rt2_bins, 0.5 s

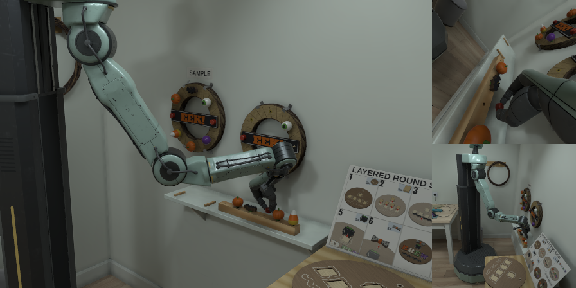R 590 227 41, 28 27 -92, -67 74 1, 5, tips 19 38 149, 21 72 150, 8 52 78, -14 50 70. Camera 500 -1134 566, -7 97 -22, 100 7 1

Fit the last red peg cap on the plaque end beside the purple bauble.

0 135 122 162 188 125 98 255 128 128 128 128 128 128 128 129 127 128 129 126
